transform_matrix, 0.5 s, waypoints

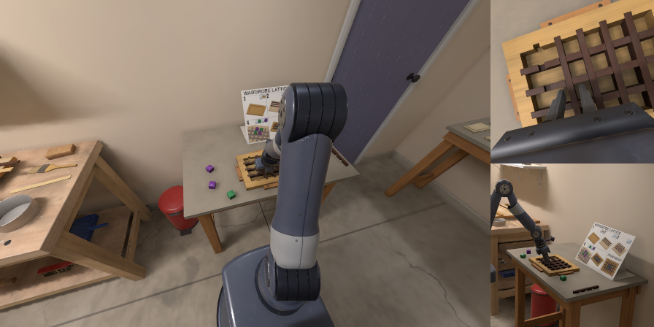R 507 -111 26, 39 -2 -92, -3 -100 1, 28. Base. Camera 17 130 653, 65 -20 -73, -29 -96 0
matrix: 0.921 -0.028 0.389 0.507 -0.023 -1.000 -0.018 -0.111 0.390 0.008 -0.921 0.026; gripper: 0.028
base: 0.000 0.000 0.000

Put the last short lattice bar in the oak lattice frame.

matrix: 0.921 -0.032 0.387 0.497 -0.030 -0.999 -0.011 -0.147 0.388 -0.001 -0.922 0.067
